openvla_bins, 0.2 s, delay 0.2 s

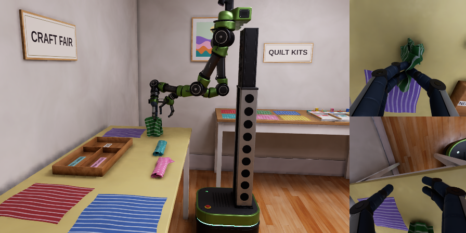R -79 -20 2412, -26 94 20, 93 30 -22, 60, tips 0 -39 145, 12 37 146, -12 38 147. L -150 5 2119, -1 98 18, -7 17 -98, 0, tips 0 6 146, 12 -6 147, -12 -6 147. Base. Camera 1326, 1 -98 -18

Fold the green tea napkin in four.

128 128 128 128 128 128 122 128 128 128 128 128 128 128 128 128 127 130 122 128 128 128 0 128 128 128 128 128 128 128 128 128 128 128 128
